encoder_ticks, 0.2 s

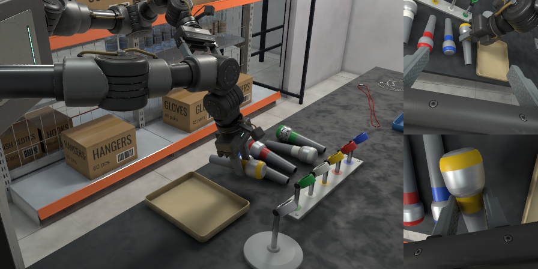R joints 86 -14 -99 39 -65 -3 -12, 663 75 54, 26 16 -95, -37 -89 -25, 33. L joints 56 60 -32 120 -65 1 -71, 547 258 262, 51 -67 -55, -63 -72 29, 110. Torso joints 721. Camera 680 -857 646, -12 87 -48, 99 13 0
3029,1890,918,2495,1304,2019,1913,33,2689,2735,1684,3412,1309,2055,1240,110,721

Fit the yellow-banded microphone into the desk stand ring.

3065,1940,929,2619,1287,1993,1889,0,2689,2735,1684,3412,1309,2055,1240,110,721
